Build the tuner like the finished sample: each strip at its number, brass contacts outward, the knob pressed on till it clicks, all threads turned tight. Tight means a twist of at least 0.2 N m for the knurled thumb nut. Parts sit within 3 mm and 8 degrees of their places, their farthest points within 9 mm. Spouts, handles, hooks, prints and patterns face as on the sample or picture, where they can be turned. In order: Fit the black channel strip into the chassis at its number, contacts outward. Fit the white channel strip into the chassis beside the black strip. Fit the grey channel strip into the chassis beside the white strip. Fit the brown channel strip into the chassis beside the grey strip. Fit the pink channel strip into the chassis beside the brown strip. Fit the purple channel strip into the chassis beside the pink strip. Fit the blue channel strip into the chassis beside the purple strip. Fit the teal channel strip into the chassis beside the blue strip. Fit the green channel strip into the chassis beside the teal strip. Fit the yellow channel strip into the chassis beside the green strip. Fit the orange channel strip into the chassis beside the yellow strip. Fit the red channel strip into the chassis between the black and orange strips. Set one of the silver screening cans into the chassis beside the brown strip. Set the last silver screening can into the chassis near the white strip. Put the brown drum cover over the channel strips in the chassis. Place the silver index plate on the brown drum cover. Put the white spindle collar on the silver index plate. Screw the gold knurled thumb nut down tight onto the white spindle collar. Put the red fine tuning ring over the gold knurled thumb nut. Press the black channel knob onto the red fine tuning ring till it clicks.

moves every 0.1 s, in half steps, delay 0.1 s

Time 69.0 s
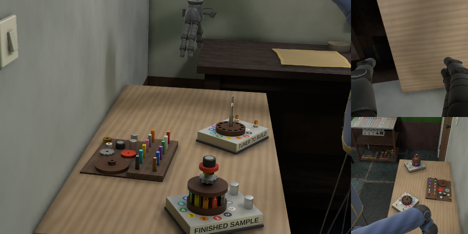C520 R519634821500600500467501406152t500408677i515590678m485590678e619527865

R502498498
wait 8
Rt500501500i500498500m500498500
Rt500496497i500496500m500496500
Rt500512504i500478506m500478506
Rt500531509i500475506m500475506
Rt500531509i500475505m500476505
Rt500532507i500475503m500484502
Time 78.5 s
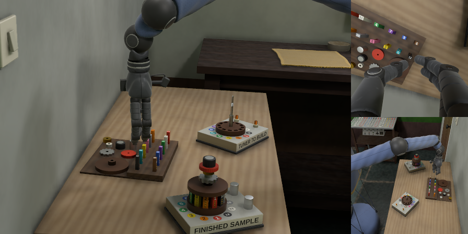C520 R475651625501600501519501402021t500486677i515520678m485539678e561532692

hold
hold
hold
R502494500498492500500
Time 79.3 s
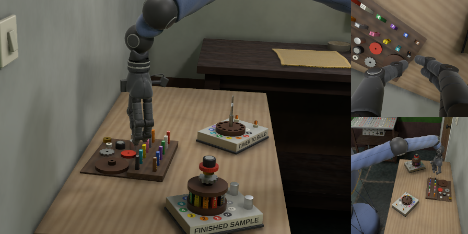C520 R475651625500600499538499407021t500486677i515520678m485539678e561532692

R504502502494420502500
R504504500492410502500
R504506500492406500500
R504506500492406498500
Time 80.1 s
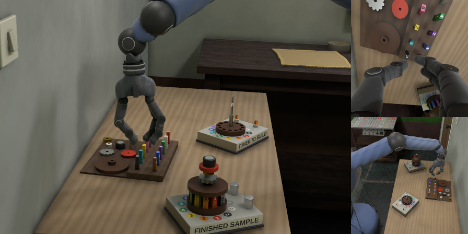C520 R476654625509599492599492509021t500486677i515521678m485539678e564525688

R502504498496424496500e493530458
R502504500498432496500e488542460
R502504500500436496500e487546454
R504504498500436494500e489550448
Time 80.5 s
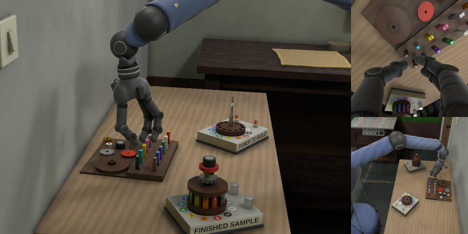C520 R476655626517599497573489568021t500486677i515520678m485539678e564529679

R504504496500438494500e491552442
R504504496502440496500e493556438
R504504498504440496500e497556436
R504504496504438496500e497562434
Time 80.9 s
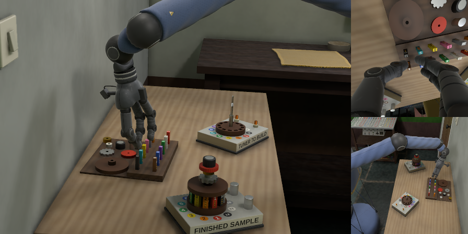C520 R476656626520598506534487593021t500486677i515520678m485539678e562537670

R504504496504436496500e499560436
R506506498504436496500e501552442
R506506500506432496500e507532450
R508506500508420498500e512504460
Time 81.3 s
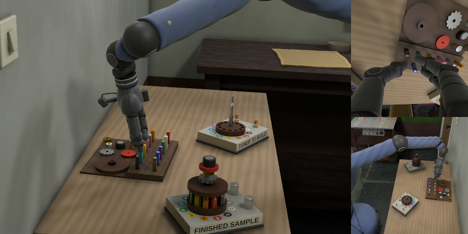C520 R476658625518597517486485598021t500486677i515520678m485539678e562546660

R510506498508414498500e516478474
R508506500508420498500e518468484
R506504500506436500500e512472494
R504506500502458500500
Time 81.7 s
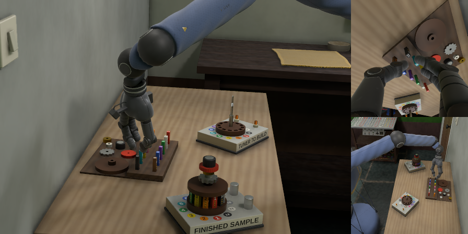C520 R477659626506595530433481572021t500486677i515520678m485539678e565540656

R502506500500476500500
R502504500e496508502
Re494514500
hold
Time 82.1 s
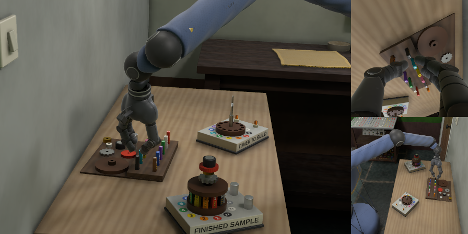C520 R477661626501595531422481560021t500486677i515520678m485539678e566537657

hold
R502504500
R502512500502504500500
R500518498502508500500
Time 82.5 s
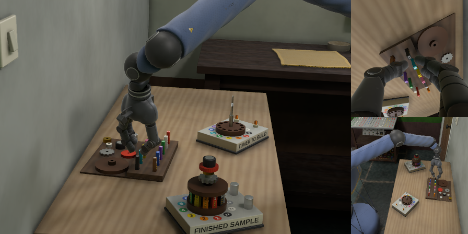C520 R477661626501595531422481560021t500486677i515520678m485539678e565537658

R498520496500510500500
R500518500
R502512500
R502504500
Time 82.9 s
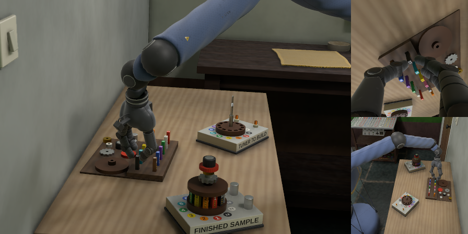C520 R477666626503595531426481564021t500486677i515520678m485539678e564542656

R502500500
hold
hold
Rt500502500i500497501
hold
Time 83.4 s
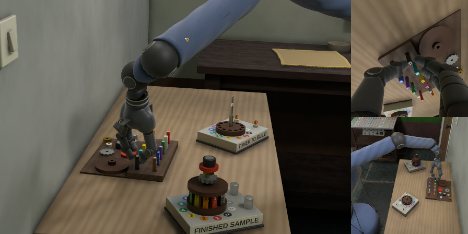C520 R477667626503595531426481564021t500486677i515520678m485539678e564543656

Ri500497501
Ri500496500
Ri500495500
Ri500495499
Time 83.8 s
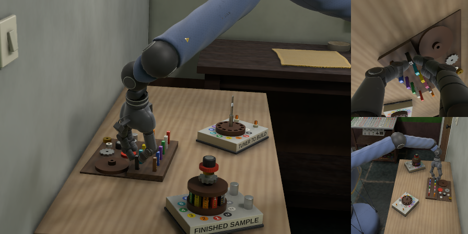C520 R477667626503595531426481564018t500488677i515517679m485539678e564543656

Ri500495499
Ri500494498
Rt500501499
Ri500494498
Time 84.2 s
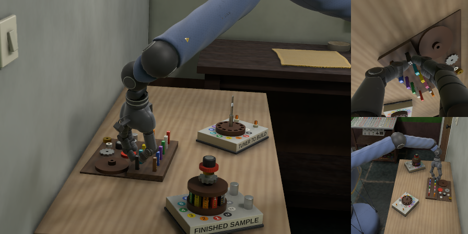C520 R477667626503595531426481564016t500487677i515513679m485539678e564543656

Rt500503498i500494498
Rt500504498
R502496500t500505498i500494498
R502486500
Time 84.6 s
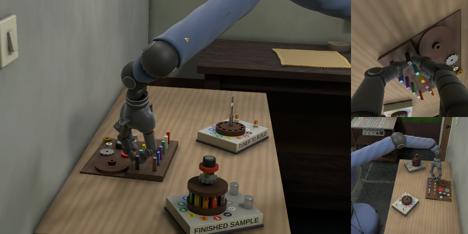C520 R477667626503595531426481564016t500487676i515512678m485539678e564543656

R504472500
R506450500500502500500
R510432504500506500500
R522424516500518500500
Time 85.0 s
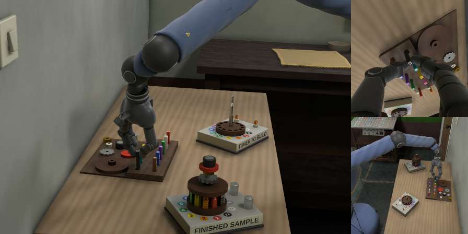C520 R477661626503595531426481565015t500488676i515512678m485539678e565539656

R536428528500532500500
R552442539500554500500
R565454547500574498500e495474560
R571466553500582498500e489480580
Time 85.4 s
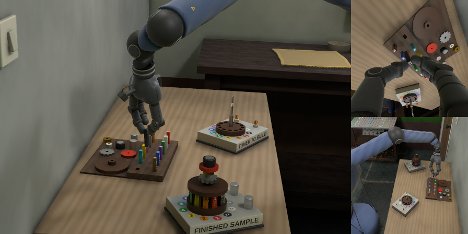C520 R484647631509595529444480581015t500488676i515512678m485539678e567528664

R573474553500584498500e483488606
R571484551500582498500
R567486549500576498500e489496620
R565490545500572496500e505484610
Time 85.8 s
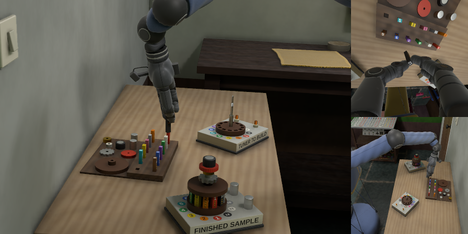C520 R499641642523596519501481598015t500488676i515512678m485539678e566522689

R563490543500570496500e515474608
R563492541500570498500e519480616
R563494541500568498500e516502632
R561496541500566498500e514528644
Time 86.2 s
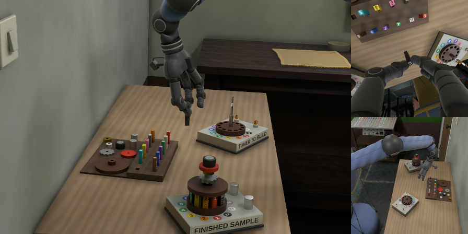C520 R513639651529595504551481584015t500488676i515512678m485539678e570516716

R559498541498564498500e518540646
R561500541498566498500
R563498541500566498500
R563496543500568498500
